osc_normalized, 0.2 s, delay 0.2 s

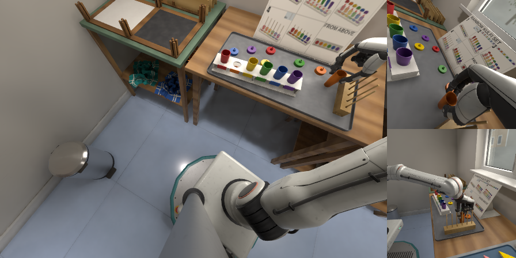R 720 -21 73, 1 0 -100, 62 78 1, 30, tips 22 41 176, 34 93 178, 9 92 177, -14 57 92, -30 56 83. Base. Camera -14 191 550, 28 23 -93, 63 -78 0

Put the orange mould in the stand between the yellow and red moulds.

[-0.006, 0.014, 0.150, 0.000, 0.002, -0.014, 0.79, -0.007, -0.014, 0.001, 0.000, 0.000, 0.000, 0.000, 0.000, 0.000, 0.000, 0.000, -0.016, 0.000, 0.001, -0.008, 0.000, 0.000, 0.000]
